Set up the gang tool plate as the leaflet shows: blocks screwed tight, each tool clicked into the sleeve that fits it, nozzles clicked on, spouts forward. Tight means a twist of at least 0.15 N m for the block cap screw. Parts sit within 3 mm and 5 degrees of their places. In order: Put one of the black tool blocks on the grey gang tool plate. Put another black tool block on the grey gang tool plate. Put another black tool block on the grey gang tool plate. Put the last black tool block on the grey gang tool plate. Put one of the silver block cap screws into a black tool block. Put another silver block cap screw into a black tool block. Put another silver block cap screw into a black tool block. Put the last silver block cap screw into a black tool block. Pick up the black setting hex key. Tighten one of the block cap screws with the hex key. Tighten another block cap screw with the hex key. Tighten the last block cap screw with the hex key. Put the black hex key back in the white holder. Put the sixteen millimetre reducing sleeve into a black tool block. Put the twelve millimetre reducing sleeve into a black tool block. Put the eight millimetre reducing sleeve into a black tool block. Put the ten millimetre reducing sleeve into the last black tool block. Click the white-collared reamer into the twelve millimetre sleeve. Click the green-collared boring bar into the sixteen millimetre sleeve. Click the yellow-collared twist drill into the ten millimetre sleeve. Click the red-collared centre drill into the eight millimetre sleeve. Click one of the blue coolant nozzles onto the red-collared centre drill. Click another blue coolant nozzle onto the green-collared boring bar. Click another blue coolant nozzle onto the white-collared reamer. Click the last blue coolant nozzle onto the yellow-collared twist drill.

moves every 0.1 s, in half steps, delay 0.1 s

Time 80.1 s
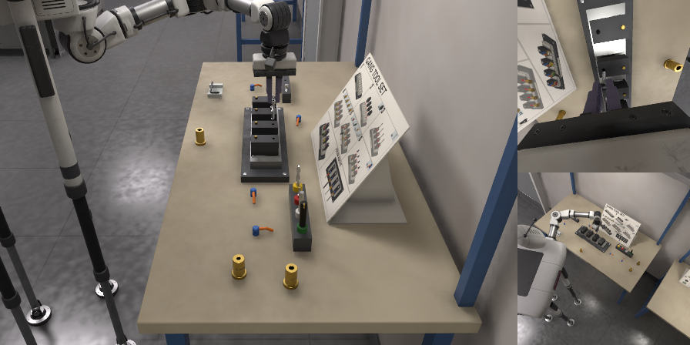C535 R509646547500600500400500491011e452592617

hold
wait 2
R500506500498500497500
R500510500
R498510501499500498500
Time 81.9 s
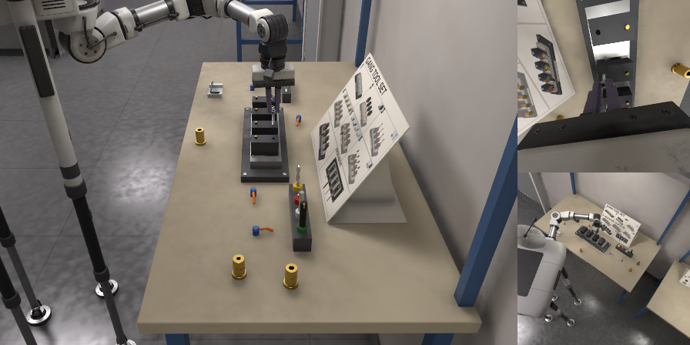C535 R509655547502600499400502490011e452596619

R500532500
R499526498
R499514498
hold
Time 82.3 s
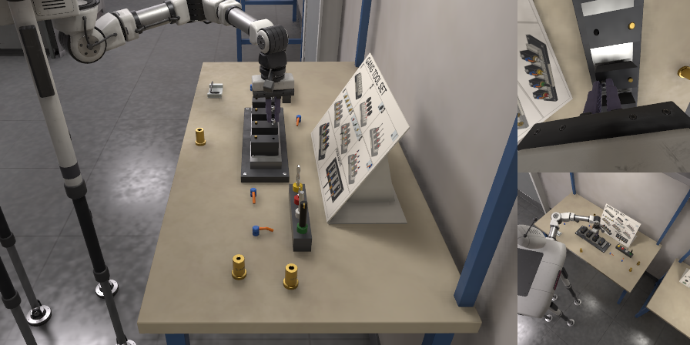C535 R508660547502600499400502491011e452599619

hold
R500504500500544500500
R500502500500590500500
R501502502500608500500
R501502502500608500500
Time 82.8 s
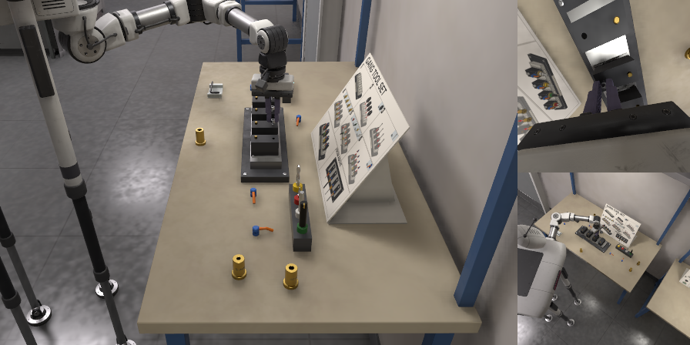C535 R508660547502600498406502533011e452600619

R501502502500608500500
R502500499500600500500
R502500499500562500500
R503500501500524500500
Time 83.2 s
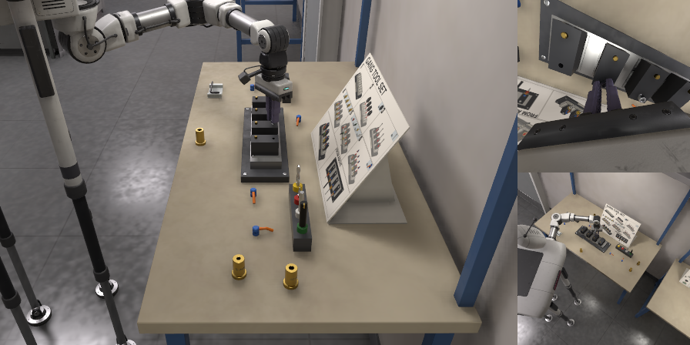C535 R508660547500600497453502588011e453602619

hold
hold
R503500501499498498520
hold
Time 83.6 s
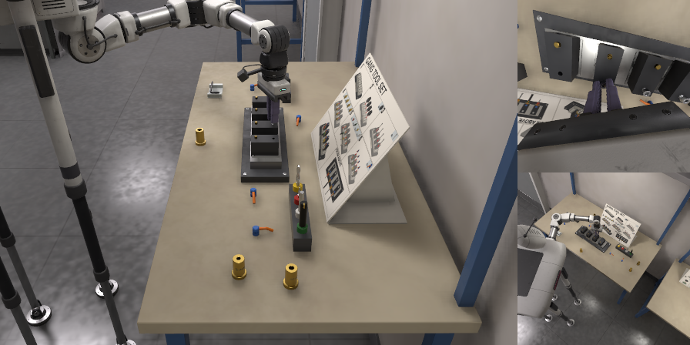C535 R508660547500600497457502590011e452602619

hold
hold
R500500500
hold
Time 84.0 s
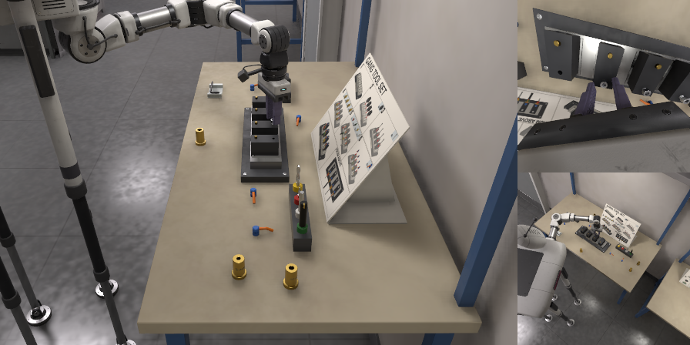C535 R509661547500600497457503590031e452602619

hold
hold
R500486500
R500468504
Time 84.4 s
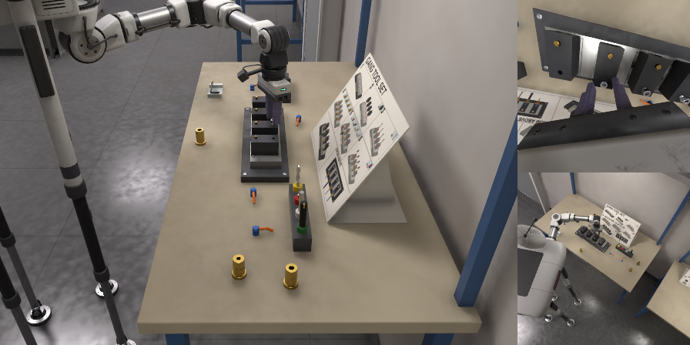C535 R509659547501600497457503590031e452602620

R503452524501492502500
R505446549503486501500
R510456579500482500500
R515472602500480500500
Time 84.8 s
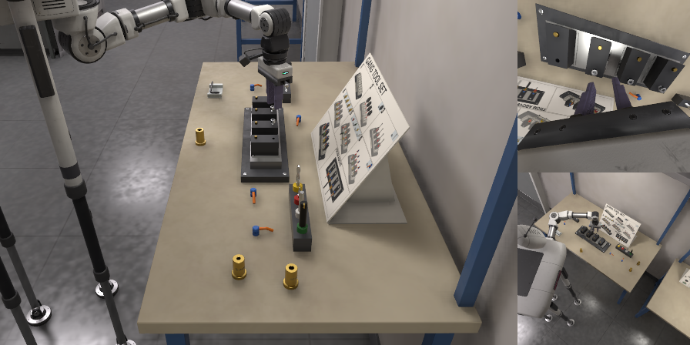C535 R510649557501600498449502586031e448597625

R517486612501478502500
R517494612501478502500
R515502614501478502500
R516508615503478501500
